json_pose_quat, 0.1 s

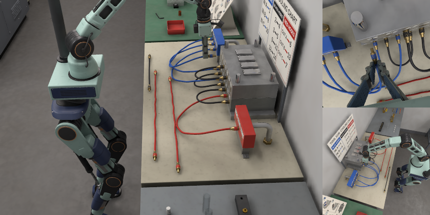R 614 181 138, 8 0 -100, 0 -100 0, 9. Base. Camera 384 -1483 1095, 0 79 -61, 100 -2 -3
{"arm": {"position": [0.614, 0.181, 0.138], "rotation": [0.001, 0.999, -0.001, 0.040], "gripper": 0.009}, "base": [0.000, 0.000, 0.000]}

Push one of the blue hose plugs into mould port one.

{"arm": {"position": [0.618, 0.178, 0.138], "gripper": 0.000}}
